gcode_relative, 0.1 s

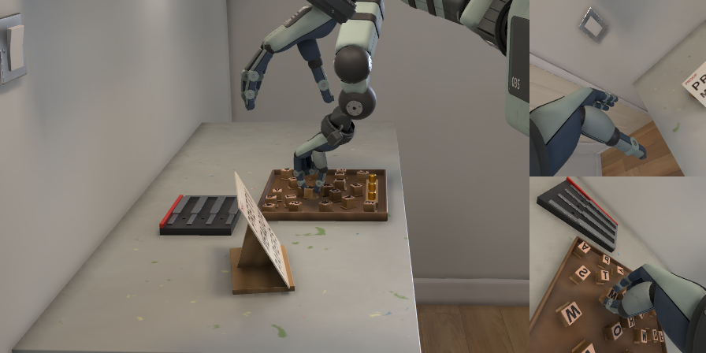R 422 -338 42, 0 1 -100, 78 -63 0, 6, tips 13 27 104, 13 54 105, 6 37 55, -8 34 50. L 521 212 329, 0 0 -100, -100 0 0, 81, tips 13 10 103, 18 -89 104, 3 -89 105, -11 -90 102. Base. Camera 642 1304 540, -8 -96 -28, -100 9 -4

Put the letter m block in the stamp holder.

T1 G91 G1 X6.0 Y2.5 Z10.1 A0.0 B0.0 C1.0 S0.0
